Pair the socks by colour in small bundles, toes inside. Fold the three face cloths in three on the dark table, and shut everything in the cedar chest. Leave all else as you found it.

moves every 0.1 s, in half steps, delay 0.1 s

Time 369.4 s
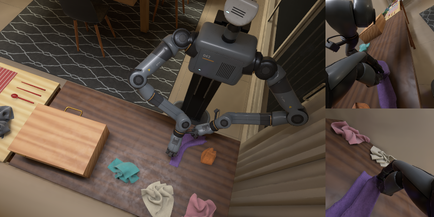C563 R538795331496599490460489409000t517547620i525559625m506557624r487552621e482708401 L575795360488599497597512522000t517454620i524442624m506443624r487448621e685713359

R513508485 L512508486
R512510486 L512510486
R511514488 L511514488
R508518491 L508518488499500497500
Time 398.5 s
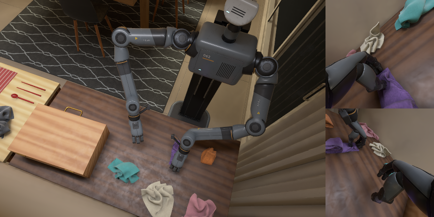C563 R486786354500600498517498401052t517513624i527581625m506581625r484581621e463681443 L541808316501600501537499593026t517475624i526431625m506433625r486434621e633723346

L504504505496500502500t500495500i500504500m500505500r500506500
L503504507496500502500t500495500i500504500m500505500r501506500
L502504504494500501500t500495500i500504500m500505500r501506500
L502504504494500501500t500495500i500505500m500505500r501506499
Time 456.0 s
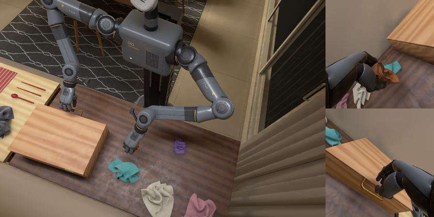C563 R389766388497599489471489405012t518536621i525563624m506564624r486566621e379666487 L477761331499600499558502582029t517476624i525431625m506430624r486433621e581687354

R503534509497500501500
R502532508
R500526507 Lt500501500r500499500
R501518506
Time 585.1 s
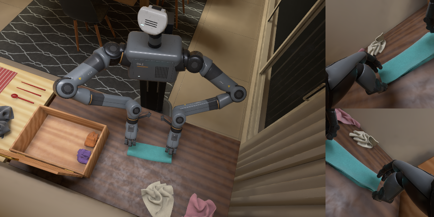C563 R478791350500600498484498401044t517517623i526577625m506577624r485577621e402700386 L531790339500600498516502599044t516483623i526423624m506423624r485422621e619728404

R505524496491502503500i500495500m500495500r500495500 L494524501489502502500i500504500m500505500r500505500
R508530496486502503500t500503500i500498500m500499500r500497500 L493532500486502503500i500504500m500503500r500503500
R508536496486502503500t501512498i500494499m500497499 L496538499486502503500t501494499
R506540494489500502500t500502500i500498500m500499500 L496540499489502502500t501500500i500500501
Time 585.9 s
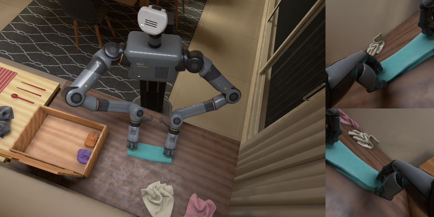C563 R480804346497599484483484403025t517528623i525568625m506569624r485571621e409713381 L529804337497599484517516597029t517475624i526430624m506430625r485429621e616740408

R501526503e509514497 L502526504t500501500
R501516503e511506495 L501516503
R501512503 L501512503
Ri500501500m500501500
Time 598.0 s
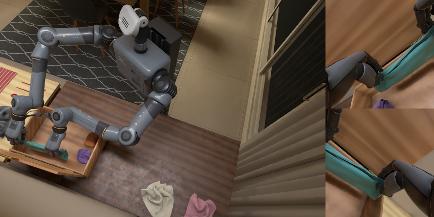C563 R331770338485597483471480406002t518543621i525561625m506561625r487553621e372690445 L377771323494598480529521594000t518457621i525441625m506443624r487448621e476730332

L498496499
hold
R500498500
hold
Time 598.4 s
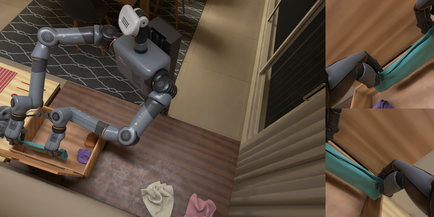C563 R330770337485597483471480406002t518543621i525561625m506561625r487553621e372690445 L377770323494598480529521594000t518457621i525441625m506443624r487448621e475730332

hold
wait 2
Re493520510
R503502499e490538522
Re490544522
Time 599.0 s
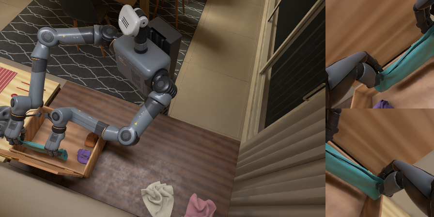C563 R330770337485597483471479406002t518543621i525561625m506561625r487553621e371691445 L377770323494598480529521594000t518457621i525441625m506443624r487448621e475730332

Re492544519
Re494544520
Re496546517 Le500500500
Re499550516
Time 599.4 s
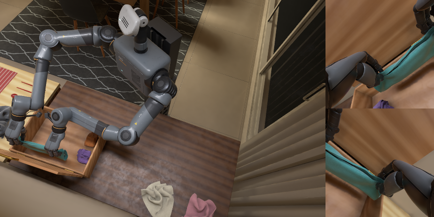C563 R330770337485597483471479407002t518543621i525561625m506561625r487553621e370703451 L377770323494598480529521594000t518457621i525441625m506443624r487448621e476730332

Re501552513
R503502499e503554509
Re506554506
Re508554503
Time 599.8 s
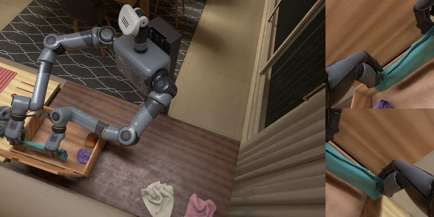C563 R330770337485597483471479407002t518543621i525561625m506561625r487553621e370715453 L377770323494598480529521594000t518457621i525441625m506443624r487448621e476730332

Re512558501
R501500498498498499500e515560496
Re519558493
R502502501500500500500e517548492 L500502500
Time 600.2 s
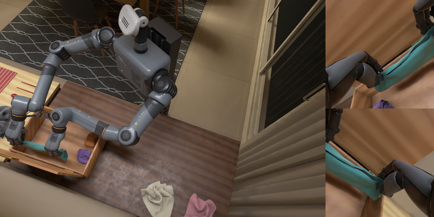C563 R330770337486597482472479406002t518543621i525561625m506561625r487553621e373727453 L377770323494598480529521594000t518457621i525441625m506443624r487448621e476729332

R502508501e511528495 L503508499
R503516499 L503516499
R505522496 L501524498
R504530498502500501500 L502530497
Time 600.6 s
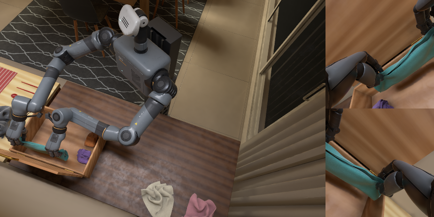C563 R331772337486597483471479407002t518543621i525561625m506561625r487553621e375732452 L377773323494598480529521594000t518457621i525441625m506443624r487448621e476731332

R504536498503500499500 L504534498503500499500
R505538496 L504536498
R504538498503500499500 L501538498503500499500
R501536498503500499500 L501538498504500498500e502508504
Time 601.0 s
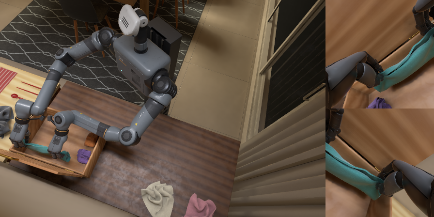C563 R331780337486598484471481406002t518543621i525561625m506561625r487553621e377735450 L378780322494598482529519594000t518457621i525441625m506443624r487448621e477734333

R500536500504500498500 L502536501506500499500e501506503
R501536503507500497500 L502536501507500497500
R502536504511500498500 L501538506509500497500
R504536505514500497500 L503536507512500496500
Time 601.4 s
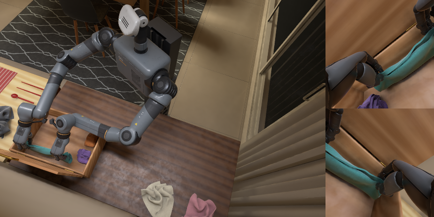C563 R331787337487598488471484406002t518543621i525561625m506561625r487553621e378736448 L378788322496599485529515594000t518457621i525441625m506443624r487448621e477735334

R502534508515500496500 L504534508515500496500
R504532512516500494500 L505532511517500497500
R504530515516500494500 L504530515518500495500t503475488
R505526518517500497500 L507528519516500494500
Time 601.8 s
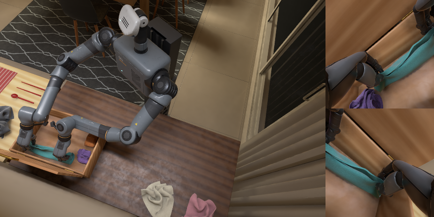C563 R332795339491600499470496405002t518542621i525561625m506561625r487553621e379736444 L379795325499600496529504596000t518458621i525441625m506443624r487448621e477738336

R507524522517500497500t503523489 L507524522516500494500
R508522524516500494500 L507520522515500496500i498519492
R508518524513500495500 L509518523512500496500
R507512522511500498500 L507514522512500496500
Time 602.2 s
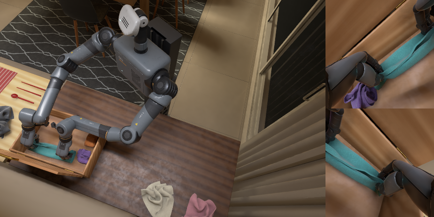C563 R334801345495599512471510405002t518542621i525560625m506561625r487553621e380735442 L381801330503600509529490595000t518458622i525441625m506443624r487448621e477741338

R506508516508500498500 L505508518509500497500r500501500
R503504509507500497500 L504506512
Rm500489496
R500502500
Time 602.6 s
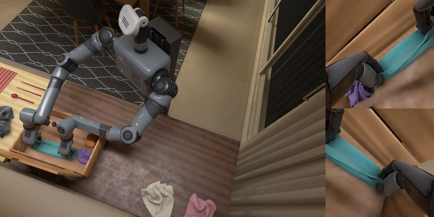C563 R335803348496598518471516406002t518542621i525560625m506561625r487553621e379735442 L382803334504599515529485595000t518458622i525441625m506443624r487449621e477742338

hold
Rt503524488m500489495
R501500503t502522490i498481493m500490496 Lt503477489i499518493m500508497r500499500
R502500504t501511496i499488496m500494497r500503500 L502502504t501488495i499511496m500503499r500496500
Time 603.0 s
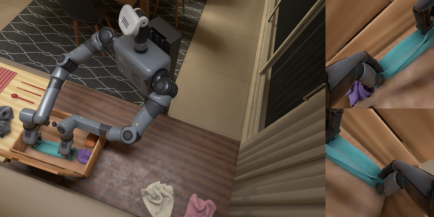C563 R335803348496598518471516406002t518542621i525560625m506560625r487553621e379735442 L382803334504599515529485595000t518458622i525441625m506443624r487449621e477742338

R501500506t499497501i500498499m500499499r499507500 L503502507t499503500i500501499m500497500r499492500
R503498507t499491502i500502500m500501500r499508500 L503500507t499510502i500497500m500495501r499492500e501496496
R503498507t499489502i500503500m500503500r499507500 L503500507t499510502r499493500
R503500507t499489501i500504499m500504499r500505500 L501498506t499511501i500495500m500494500r499494500
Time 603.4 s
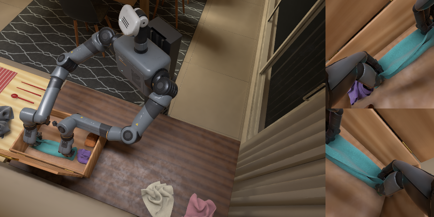C563 R335803349496598518471516406009t517535623i525561625m506561625r486560621e379736444 L382803335505599514529485595008t517464623i525440625m506440624r486441621e477741338

R500500507t500494500i500504499r500504500 L501500506t500506500i500495500m500494500
R500498507t500496500i501506499m500504500r500505500 L503500507t500505500i501493500m500492500r500495500
R503498507t500498500i501505500m500504501 L503498507t500502500
R504498505t500496500i500505500m500505500r500505500 L501498506t500504500i501492500m500492500r500494500
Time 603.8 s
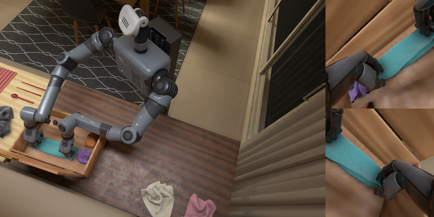C563 R336803351496598518471516406023t517527624i525567624m506566624r486566621e378736446 L383803336505599515529485595023t517473624i525433625m506433624r486434621e477742338

R503500509i500502501m500504500 L502500508m500493500
R504500515497500501500e493496522 L504500515
R507496519 L508496520497500501500
R510490521494500501500 L510490524494500501500
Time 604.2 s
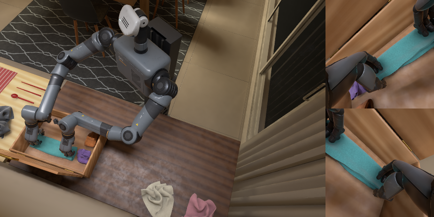C563 R337802353496599517471515405030t517524624i526570625m506570624r485570621e377735450 L383802339505599514529485595033t517476624i526426625m506426624r485430621e478742338

R513478521492500502500 L514478519493500503500i500501500m500502501
R514462515488500499500 L515462513489500505500i500503500m500504500
R516450508488500499500 L517452507488500504500i500504500m500504500
R512450503490500500500 L512450503492500502500
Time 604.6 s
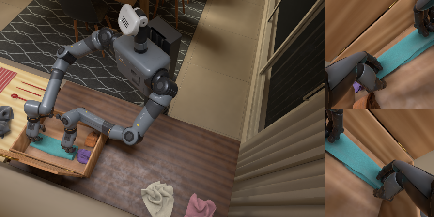C563 R339796356495599510471508405030t517524624i526570625m506570624r485570621e376735460 L386796342502600507529493595032t517476624i526428625m506428625r485429621e480742336

R509452501493500500500 L507450500494500501500
R507452500494500498500 L506452499494500501500e500482486
R504452501494500498500 L506452502494500501500e497480486
R506452502494500501500 L506450502494500501500
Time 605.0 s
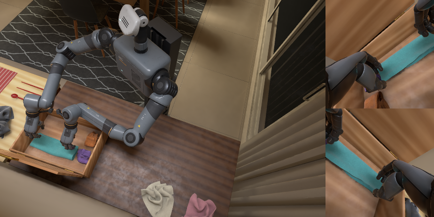C563 R341787357495600505471503404030t517524624i526570625m506570624r485570621e375733464 L388787342501600503529497596030t517476624i526430625m506430624r485429621e481739334

R506450502494500501500 L508450503494500501500
R509450501496500499500 L511452502
R509452501496500499500 L509454501497500501500
R511460502497500498500 L508458503496500499500
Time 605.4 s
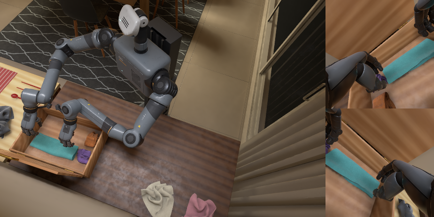C563 R342776357495600500471499404030t517524624i526570625m506570624r485570621e373730467 L389776343499600499529501596030t517476624i526430625m506430624r485429621e481736332

R507466504497500498500 L508466503497500501500
R505476503 L506476502497500501500
R503486502 L502486501
L500494500
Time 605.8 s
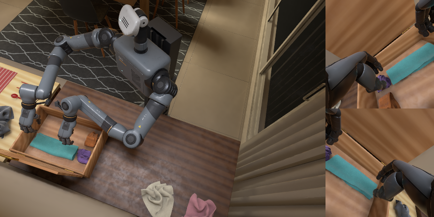C563 R344768357496600498471497404030t517524624i526570625m506570624r485570621e373728469 L391768343499600496529504596030t517476624i526430625m506430624r485429621e480734331

hold
hold
hold
R509500497500502500500 L511500495500504500500
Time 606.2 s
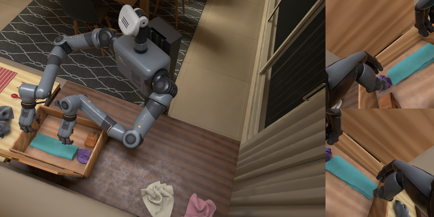C563 R344768357496600498471497404030t517524624i526570625m506570624r485570621e373728469 L391768343499600496529504596030t517476624i526430625m506430624r485429621e480734331

R519498496500506500500 L523498487500510500500e532496478
R533498494500510500500 L539496478502518501500e552494465
R543496490500514500500e502504497 L551496471503524499500e570494460
R551496489501516498500e502506494 L560496465501528498500e585492461
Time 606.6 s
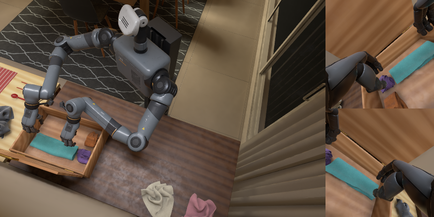C563 R350767356496600498464497407030t517524624i526570625m506570624r485570621e373729469 L398767339499600497541503591030t517476624i526430625m506430624r485429621e491733324

R554496488501518498500e503510488 L563496463500530500500e595488463
R557498488501518498500 L566496463501530498500e603484466
R557496488501518498500 L567494461501530498500
R557498488501518498500 L567494461503530499500
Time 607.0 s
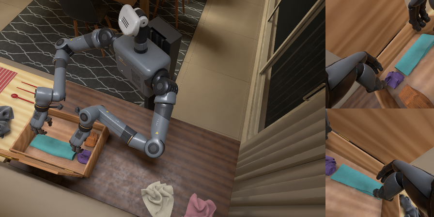C563 R362767354497600499451498413030t517524624i526570625m506570624r485570621e374731465 L413766331499600498561502579030t517476624i526430625m506430624r485429621e513730317

R556498489501518498500 L567496461503530499500
R556496489499516497500 L566496463501530498500
R556496489499516497500 L565494462501530498500
R556496489501518498500 L565494462501530498500e595432509
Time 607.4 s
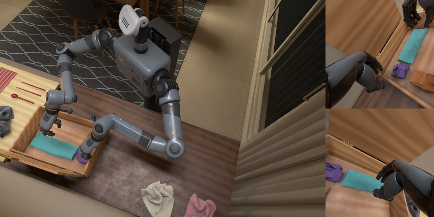C563 R374766351499600499440499420030t517524624i526570625m506570624r485570621e376735460 L427765323499600499577501563030t517476624i526430625m506430624r485429621e536722317

R556498489501518498500 L565496462501530498500
R553498490500516500500 L560494465500528500500
R544498491500514500500 L551496471500522500500
R532498492501510498500 L538498480501516498500
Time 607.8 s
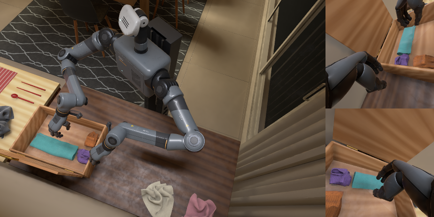C563 R385765349499600500431499427030t517524624i526570625m506570624r485570621e377737454 L439764316499600499588501547030t517476624i526430625m506430624r485429621e550710320

R519498496501506498500 L524498485501512498500
R508500498 L511500491
hold
R500500500500500500500 L500500500
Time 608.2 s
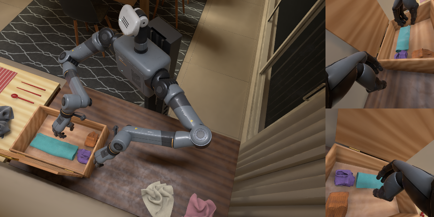C563 R388765349500600500429500430030t517524624i526570625m506570624r485570621e379739450 L444764313500600500591500541030t517476624i526430625m506430624r485429621e556702323

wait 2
B500500506
B500500517
B500500531
R504500498 L504500498 B500500543
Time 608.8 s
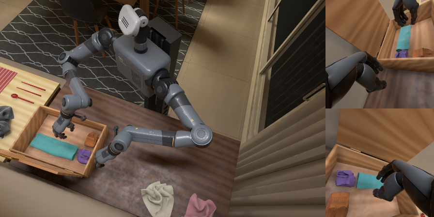C563 R391765346500600500431500428030t517524624i526570625m506570624r485570621e379739445 L447764312500600500590500544030t517476624i526430625m506430624r485429621e561702326

B500500552
B500500560
R501500498 L502498501 B500500567
L502498501 B500500573
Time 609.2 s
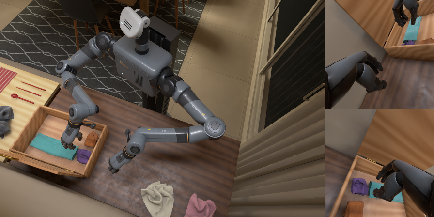C563 R408765330500600500443500418030t517524624i526570625m506570624r485570621e380739424 L469764306500600500582500558030t517476624i526430625m506430624r485429621e580701339

B500500576
B500500578
R502498501 B500500578
B500500576
